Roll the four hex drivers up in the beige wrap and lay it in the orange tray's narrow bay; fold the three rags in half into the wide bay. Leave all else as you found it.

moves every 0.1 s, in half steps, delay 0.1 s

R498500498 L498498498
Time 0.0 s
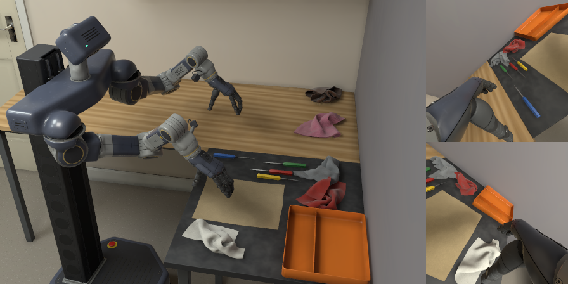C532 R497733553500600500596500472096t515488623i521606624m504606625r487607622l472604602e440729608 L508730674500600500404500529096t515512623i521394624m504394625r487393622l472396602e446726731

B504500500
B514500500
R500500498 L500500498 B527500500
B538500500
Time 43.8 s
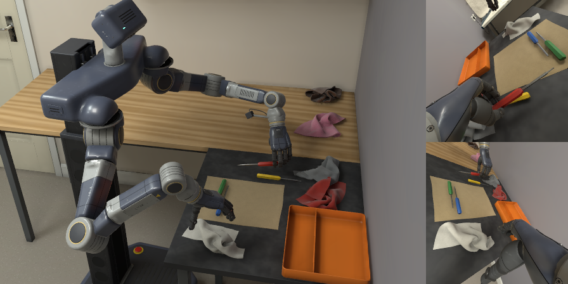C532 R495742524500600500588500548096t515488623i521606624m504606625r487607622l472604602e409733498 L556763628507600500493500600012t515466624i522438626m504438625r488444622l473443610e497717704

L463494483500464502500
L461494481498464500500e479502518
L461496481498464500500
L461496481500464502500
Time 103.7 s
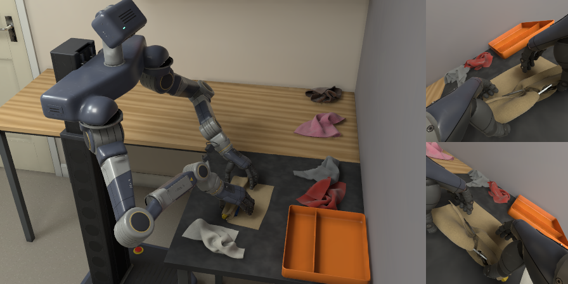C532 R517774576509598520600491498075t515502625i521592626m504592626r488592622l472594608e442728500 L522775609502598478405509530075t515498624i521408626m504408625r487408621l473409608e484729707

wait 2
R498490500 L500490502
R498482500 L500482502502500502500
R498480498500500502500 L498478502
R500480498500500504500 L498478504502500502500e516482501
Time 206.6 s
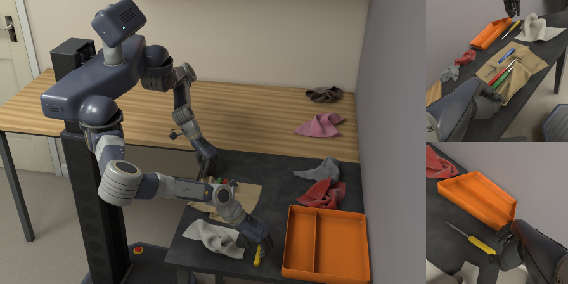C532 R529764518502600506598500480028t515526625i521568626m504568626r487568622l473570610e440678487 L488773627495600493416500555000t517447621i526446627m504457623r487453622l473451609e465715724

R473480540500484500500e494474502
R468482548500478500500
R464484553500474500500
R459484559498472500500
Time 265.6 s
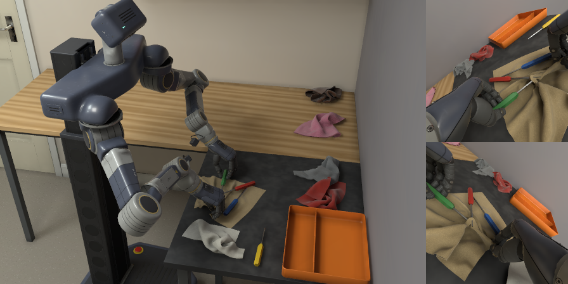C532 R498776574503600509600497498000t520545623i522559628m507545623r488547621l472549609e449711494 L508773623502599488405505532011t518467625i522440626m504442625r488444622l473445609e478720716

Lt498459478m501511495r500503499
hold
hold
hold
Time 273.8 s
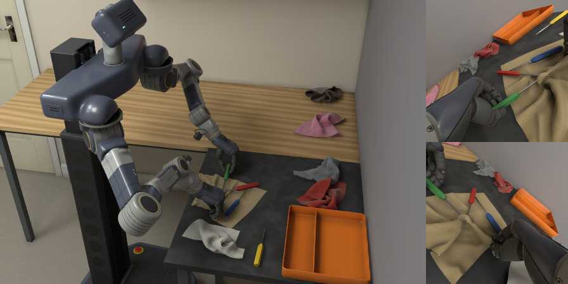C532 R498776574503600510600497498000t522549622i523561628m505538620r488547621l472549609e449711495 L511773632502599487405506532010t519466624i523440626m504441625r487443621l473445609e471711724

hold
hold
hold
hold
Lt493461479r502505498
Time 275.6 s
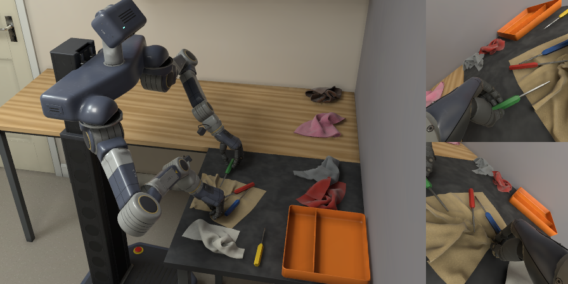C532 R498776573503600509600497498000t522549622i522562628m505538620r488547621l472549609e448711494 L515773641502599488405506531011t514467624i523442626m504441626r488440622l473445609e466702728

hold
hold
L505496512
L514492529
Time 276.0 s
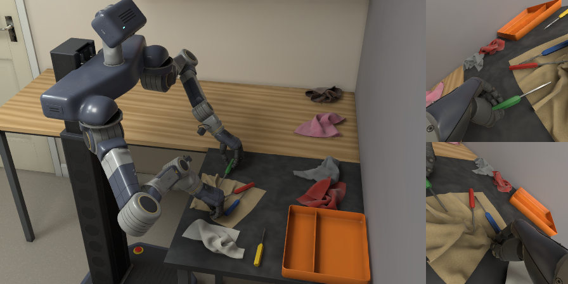C532 R498776573503600509600497498000t522549622i522562628m505538620r488547621l472549609e448711494 L515773641502599488405506531011t515467624i524442626m505441626r488440622l473445609e466702728

L515492535
L516494533500502502500t500459479
L516496531
L514496531
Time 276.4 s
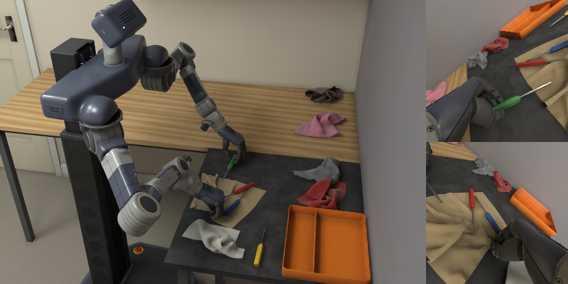C532 R498776573503600509600497498000t522549622i522562628m505538620r488547621l472549609e448711494 L518771647501599488405505532011t515467624i524442626m505441626r488440622l473445609e464694730

L514498533
L515502535t501459479
L517502535
L516504531
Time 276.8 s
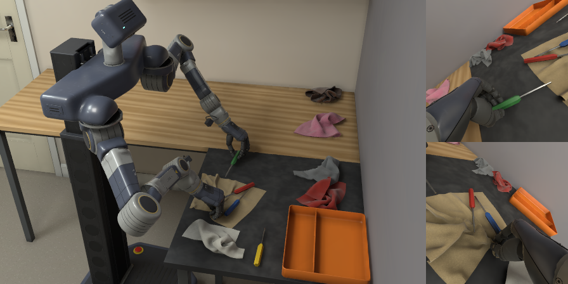C532 R498776573503600509600497498000t522549622i522562628m505538620r488547621l472549609e448711494 L522771655501599488405505532011t515467625i524442626m505441626r488440622l473445609e462686731

L512506525
L509508519t502459478
L503514508
L498520502
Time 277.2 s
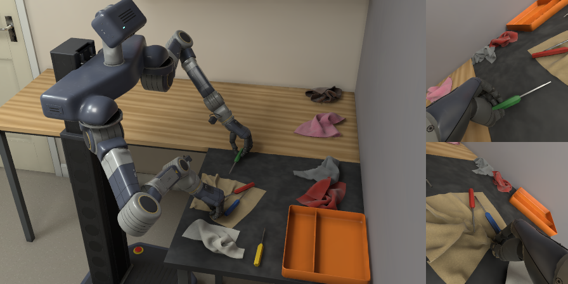C532 R498776573503600509600497498000t522549622i522562628m505538620r488547621l472549609e448711494 L525773661501599488405505532011t515467625i524442626m505441626r488440622l473445609e462683731

hold
L498504498
Lt503459478i496522489r500507497
hold
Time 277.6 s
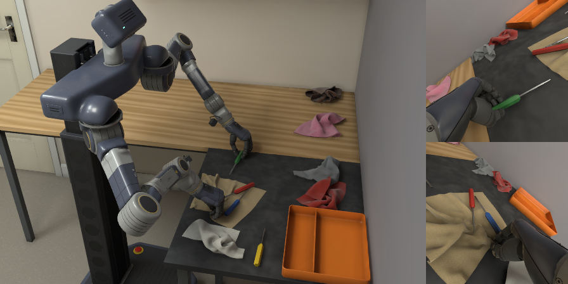C532 R498776573503600509600497498000t522549622i522562628m505538620r488547621l472549609e448711494 L525776661501599488405505532011t516467624i524442626m505441626r488440622l473445609e461686731

L498500500t502468486i497517493m500511494r500506498
Lt500489497i500507498m500504498r501501500
Lt500501500i503500500m500499500r501498501l500499500
Lt500502500i503499500m500498500r501496500l500497500
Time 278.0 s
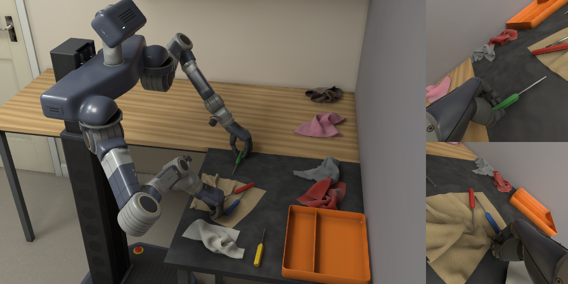C532 R498776573503600509600497498000t522549622i522562628m505538620r488547621l472549609e448711494 L525776661501599488405505532012t516468625i520441626m505441625r488441622l473445609e462686731

Lt500503500i502498500m500497500r500495500l500496500
Lt499503500i501497500m500496500r500495500l500495500
Lt499508499i500490499m500491500r499492500l500489500
Lt499506500i498492500m500493500
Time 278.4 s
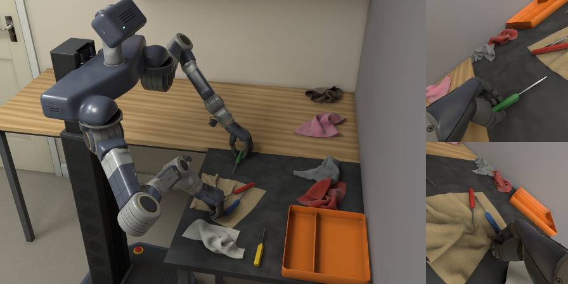C532 R498776573503600509600497498000t522549622i522562628m505538620r488547621l472549609e448711494 L525776661501599488405505532019t516471625i524438626m505437625r488436622l473441609e461686731

Lt499503500i498495500l500491500
Lm499499500l500495500
Lt500499500
hold
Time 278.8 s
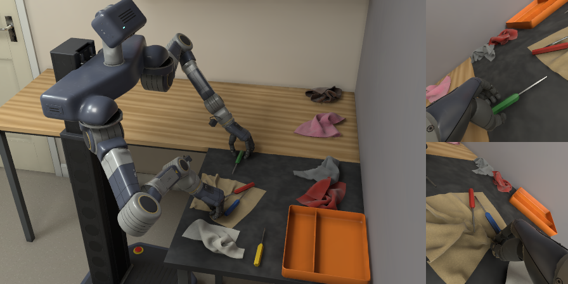C532 R498776573503600509600497498000t522549622i522562628m505538620r488547621l472549609e448711494 L525776661501599488405505532032t515477625i522430626m505430625r488430622l473430609e461686731

Lr500501500
Li499501500
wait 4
L498498502
hold
hold
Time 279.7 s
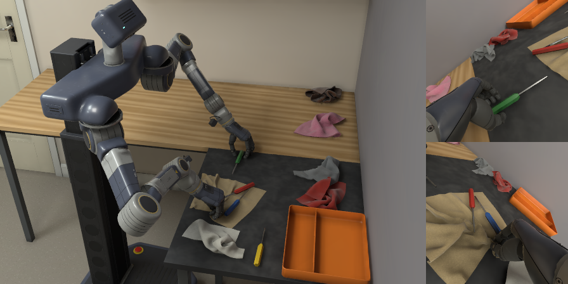C532 R498776573503600509600497498000t522549622i522562628m505538620r488547621l472549609e448711494 L525776661501599488405505532030t515476625i521431626m504430625r488431622l473428609e461686731

hold
L498478498e504478498
L498460496502500498500e510458495
L499464488
L500478480502502500500
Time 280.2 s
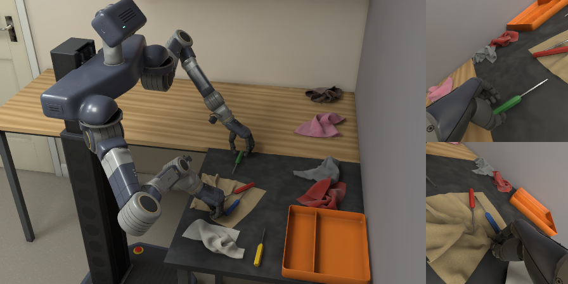C532 R498776573503600508600497498000t522549622i522561628m505538620r488547621l472549609e448710494 L525771661502599489405505532030t515476625i521431626m504430625r488431622l473428609e462681731

L503484466502506500500
L506486452502508500500
L505488440502512500500
L505490434502514500500
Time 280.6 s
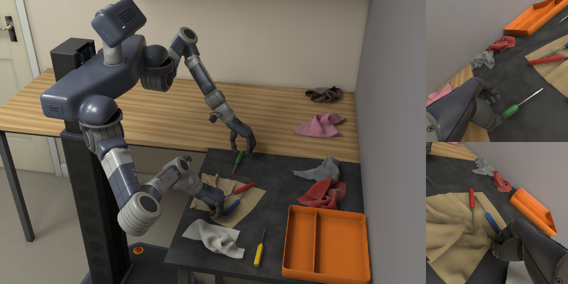C532 R498776573503600509600497498000t522549622i522561628m505538620r488547621l472549609e448710494 L526768654501600490407505536030t515476625i521431626m504430625r488431622l473428609e469679729

L503492432504514500500
L501492430502514500500e567508465
L499494434502516498500e561506465
L495496439500516498500e553502466
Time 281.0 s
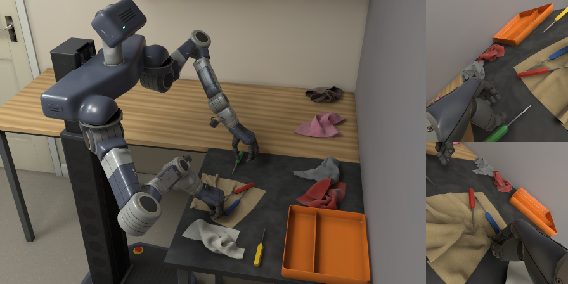C532 R498776573503600509600497498000t522549622i522561628m505538620r488547621l472549609e448710494 L527766639500600492411503546030t515476625i521431626m504430625r488431622l473428609e483680723

L492498445500518500500e545504467
L490498449500520500500e538502471
L490500451500520500500e538494469
L490500451500522500500
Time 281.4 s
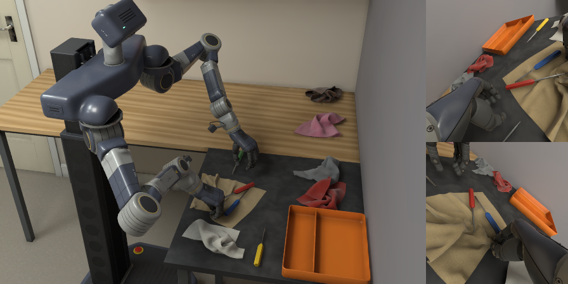C532 R498776573503600509600497498000t522549622i522562628m505538620r488547621l472549609e448710494 L526766627499600493418503558030t515476625i521431626m504430625r488431622l473428609e493681716

L488498453500524500500
L487498457500524500500
L492498473498514500500
hold
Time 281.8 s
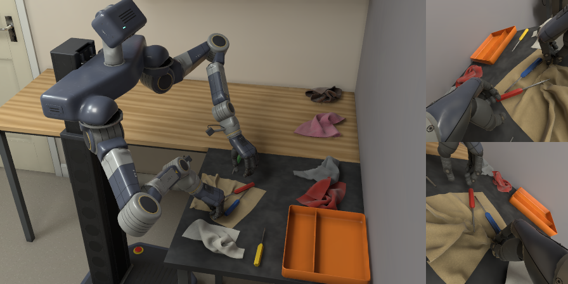C532 R498776573503600509600497498000t522549622i522562628m505538620r488547621l472549609e448711494 L524766618498600493428503569030t515476625i521431626m504430625r488431622l473428609e501678708

R498500500 L498500500
L498500500500500500500
hold
hold
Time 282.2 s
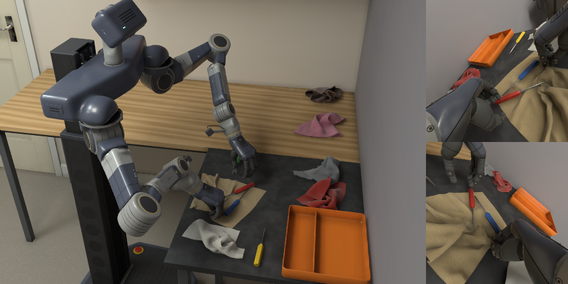C532 R498776573503600509600497498000t522549622i522562628m505538620r488547621l472549609e448711494 L523766615497600493431503572030t515476625i521431626m504430625r488431622l473428609e502678707

L509502493502510498500t500499500m500501500l500501500
L519506485502518496500
L521508482502518496500t500499500
L519510483502516496500
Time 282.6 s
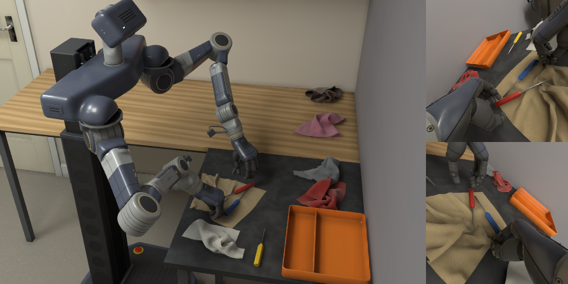C532 R498776573503600509600497498000t522549622i522562628m505538620r488547621l472549609e448710494 L526766614498600494436503577029t515475625i521431626m504431625r488431622l473429609e504675704

L517512489500512498500
L515516491500506498500
L510520495
L506522496500500500500
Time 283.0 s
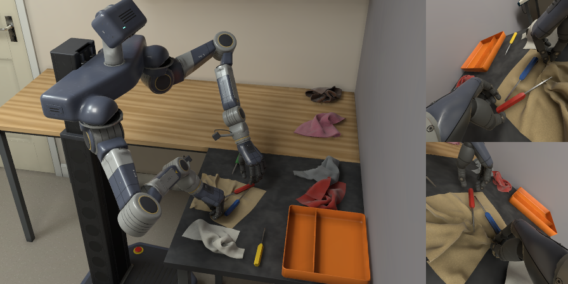C532 R498776573503600509600497498000t522549622i522562628m505538620r488547621l472549609e448710494 L530769611499600495443504582029t515475624i521431626m504431625r488431622l473429609e508673698

L504526498
L500526500
L498516500
hold
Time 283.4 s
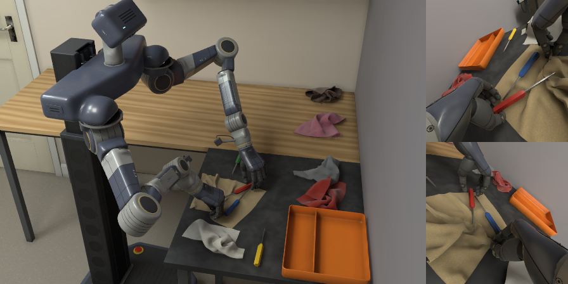C532 R498776573503600509600497498000t522549622i522562628m505538620r488547621l472549609e448710494 L531774610499600495443503582029t515475624i521431626m504431625r488431622l473429609e509679698

L498500500
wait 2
Lt500496500i500506500m500505500r500505500l500504500
Lt500495500r500506500l500505500
Lt500495500i500507500m500506500r500506500l500505500
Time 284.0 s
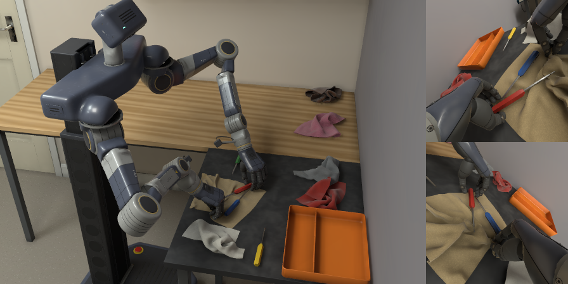C532 R498776573503600509600497498000t522549622i522562628m505538620r488547621l472549609e448710494 L531776610499600495443503582027t515474625i521433626m504432626r488432622l473430609e509680698

Lt500495500i500507500m500506500r500506500l500505500
Lt500496500i500507500m500506500r500506500l500505500
Lt500500499i500502500m500506500r500506499l500505500
Lt500491498i500507498m500503499r500508499l500508500
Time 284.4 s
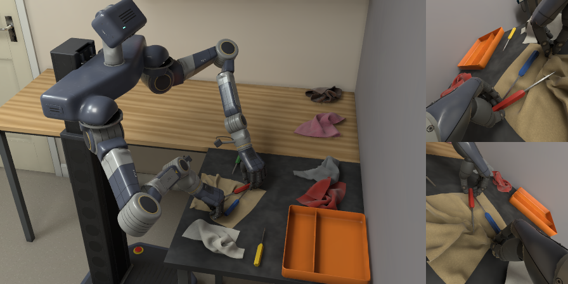C532 R498776573503600509600497498000t522549622i522562628m505538620r488547621l472549609e448710494 L531776610499600495443503582015t515470625i521440626m504440626r488440622l473437609e509680698

Lt502477493i499514495m501506497l500507500
Lt504465486i499520492m501509495r500504500l500505500
Lt504463483i499521491m501510495
Li499522491m500511495r500501500l500501500
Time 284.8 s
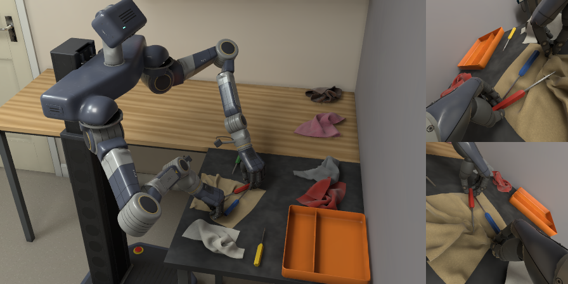C532 R498776573503600509600497498000t522549622i522562628m505538620r488547621l472549609e448710494 L531776610499600495443503582012t515468625i521441626m504441626r488448621l472445609e509680698

Ll500501500
Lt504464483m500513494r500501500l500501500
Lm501514494r500502500l500502500
hold
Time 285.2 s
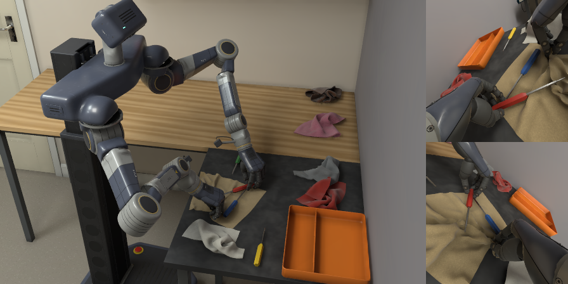C532 R498776573503600509600497498000t522549622i522562628m505538620r488547621l472549609e448710494 L531776610499600495443504582011t514467624i530443626m503439626r488449621l472447609e509680698

hold
hold
hold
Le498510506
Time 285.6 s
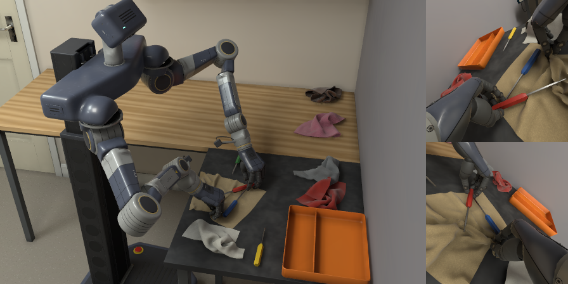C532 R498776573503600509600497498000t522549622i522562628m505538620r488547621l472549609e448710494 L531776610499600495443504582011t514467624i530444626m504439627r488450621l472448609e509680698

Le491526519
Le484544527
Le480552529
Le478556524
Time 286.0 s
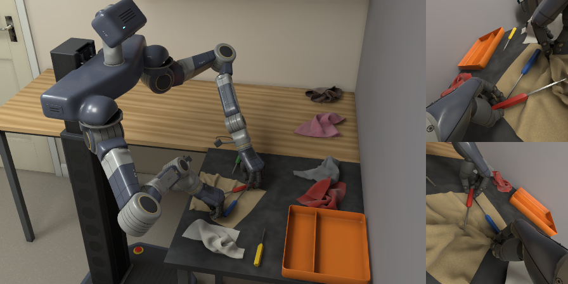C532 R498776573503600509600497498000t522549622i522562628m505538620r488547621l472549609e448710494 L531776610499600495443504582011t514467624i530444626m504439627r488450621l472448609e507686702

Le474564522
L498496500e477552518
L500486502500502500500e487518511
L500476502e500488502
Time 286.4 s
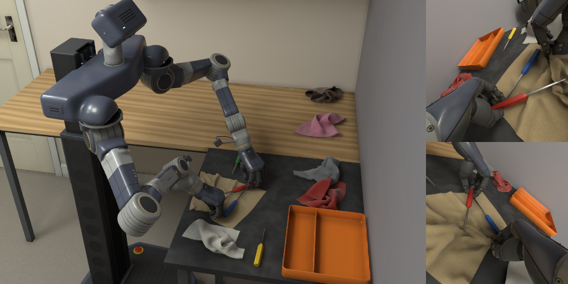C532 R498776573503600509600497498000t522549622i522562628m505538620r488547621l472549609e448710494 L531775610499600495443503582011t514467624i530444626m504439627r488450621l472448609e501699707

L500474502
L502476502
L506478504
L508480507
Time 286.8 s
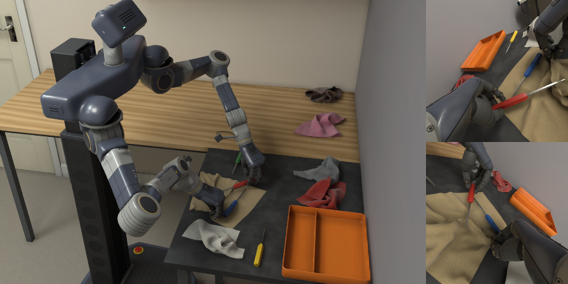C532 R498776573503600509600497498000t522549622i522562628m505538620r488547621l472549609e448711494 L532770611499600495444504582011t514467624i531443626m504439627r488450621l472448609e501696708

L511482509
L511484509
hold
Lt503463483i489522491m500513495l500501500
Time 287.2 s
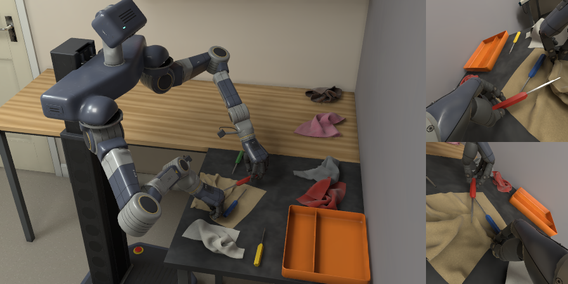C532 R498776573503600509600497498000t522549622i522562628m505538620r488547621l472549609e448711494 L534767613499600495443504582011t516468624i531442626m504440626r488450621l472448609e501692708

hold
Li492525489
L498498500i500530487
hold
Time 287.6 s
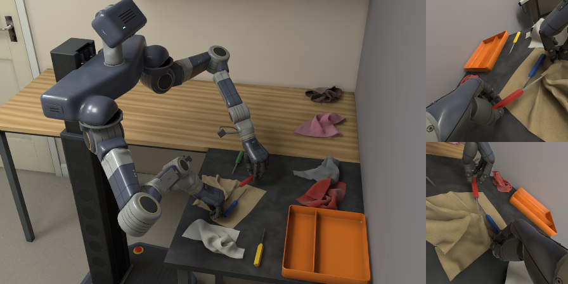C532 R498776573503600509600497498000t522549622i522562628m505538620r488547621l472549609e448711494 L535767613499600495444504583011t515465624i521439627m503440627r488450621l472449609e501691709

Lt502466484i497528488
hold
hold
Lt501465484i496526489
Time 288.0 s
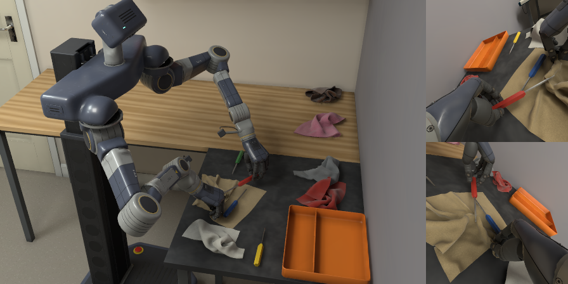C532 R498776573503600509600497498000t522549622i522562628m505538620r488547621l472549609e448711494 L535767613499600495444504583011t515466624i524440627m503440627r488450621l472449609e501691709

hold
hold
Li499528487
hold
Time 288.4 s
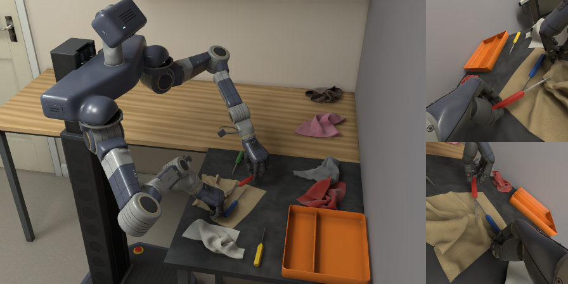C532 R498776573503600509600497498000t522549622i522562628m505538620r488547621l472549609e448711494 L535767613499600495444504583011t513466624i520440627m503440627r488450621l472449609e501691709

hold
Lt501465484i498527488
hold
Lt500465483i497525489
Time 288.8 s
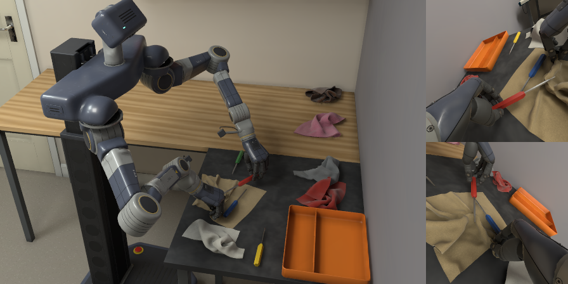C532 R498776573503600509600497498000t522549622i522562628m505538620r488547621l472549609e448711494 L535767613499600495444504582011t513466624i523441627m503440627r488450621l472449609e501691709

Li496523490
Li495522491
hold
Lt501465484i498526489
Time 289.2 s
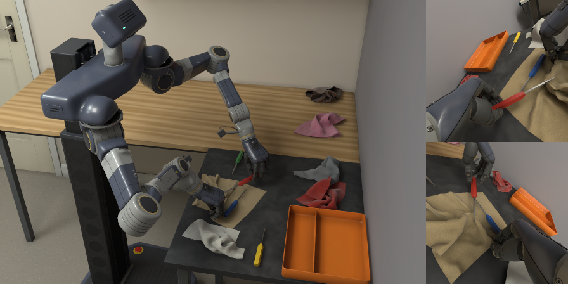C532 R498776573503600509600497498000t522549622i522562628m505538620r488547621l472549609e448711494 L535767613499600495443504582011t512466624i523440627m503439627r488450621l472449609e501691709

Li496524490
hold
Lt500466484i498527488
hold
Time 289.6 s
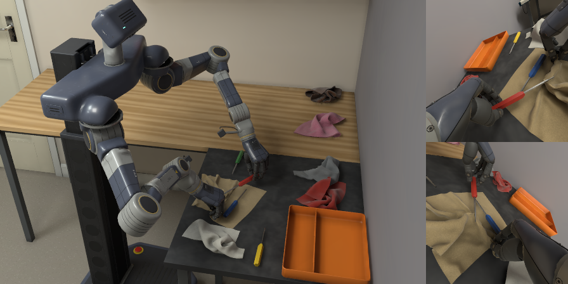C532 R498776573503600509600497498000t522549622i522562628m505538620r488547621l472549609e448711494 L535767613499600495443504582011t512466624i520440627m503439627r488450621l472449609e501691709

hold
Li496524490
hold
Li494521492
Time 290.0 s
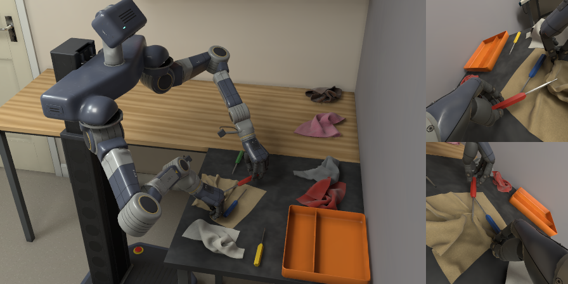C532 R498776573503600509600497498000t522549622i522562628m505538620r488547621l472549609e448711494 L535767612499600495443504582011t512467624i528442627m503439627r488450621l472449609e501691709

Lt500465484i491513495m501513494
Li492516494
Lt501467485i495524490r500501500
hold
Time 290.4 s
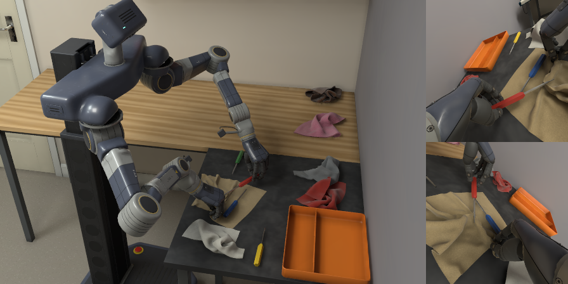C532 R498776573503600509600497498000t522549622i522562628m505538620r488547621l472549609e448711494 L535767613499600495443504582011t511464624i525439628m502438628r487450622l472449609e501691709

Lt501469485i496527488m502515493
Li499529487
hold
Lt501468485i498527488r501500500
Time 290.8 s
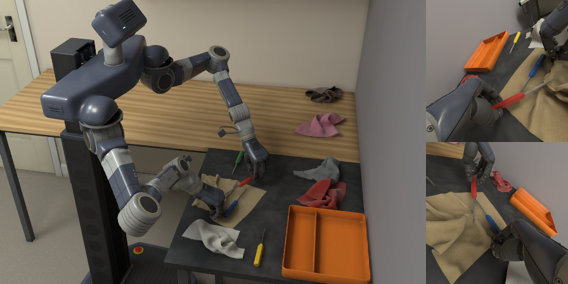C532 R498776573503600509600497498000t522549622i522562628m505538620r488547621l472549609e448711494 L535767613499600495444504582011t511465624i521440627m502439627r487450622l472449609e501691709

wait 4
Lt500468485r500499500
hold
hold
hold
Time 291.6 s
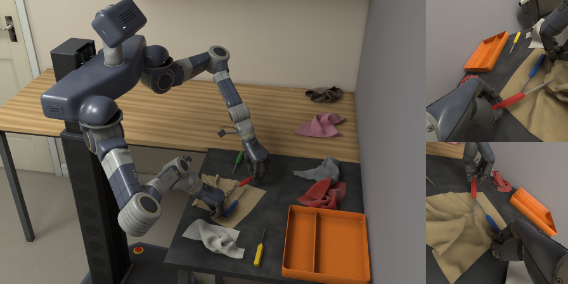C532 R498776573503600509600497498000t522549622i522562628m505538620r488547621l472549609e448711494 L535767613499600495443504582011t511465624i522440627m502439627r487450622l472449609e501691709

hold
hold
hold
Lt501467485i498526489m502514494r499499501
hold
hold
hold
Lr500498501
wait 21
Lt502468486m503513494
hold
hold
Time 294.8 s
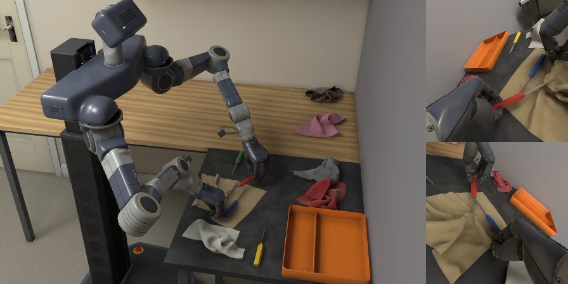C532 R498776573503600509600497498000t522549622i522562628m505538620r488547621l472549609e448711494 L535767613499600495443504582011t511465624i521440627m502438628r487449622l472449609e501691709

Lm501514494r500499500
hold
hold
hold
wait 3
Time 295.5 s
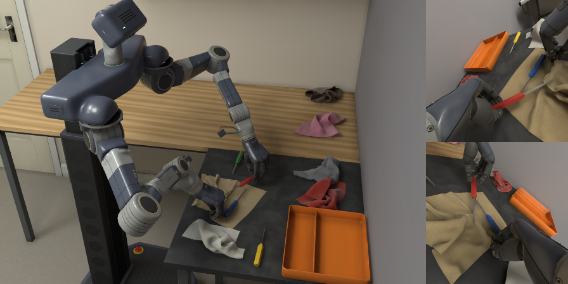C532 R498776573503600509600497498000t522549622i522562628m505538620r488547621l472549609e448711494 L535767613499600495443504582011t511465624i521440627m502439628r487449622l472449609e501691709

L491502509500492500500
L485506517500482502500
L483506519498480502500
L483506517498480500500
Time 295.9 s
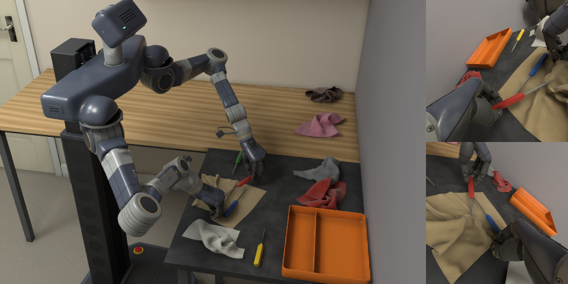C532 R498776573503600509600497498000t522549622i522562628m505538620r488547621l472549609e448711494 L533768615499600494436503577011t511465624i521440627m502439628r487449622l472449609e498694711

L483508517500480500500
L481508515500480502500
L479508514500478502500e477532508
L477510516500478500500
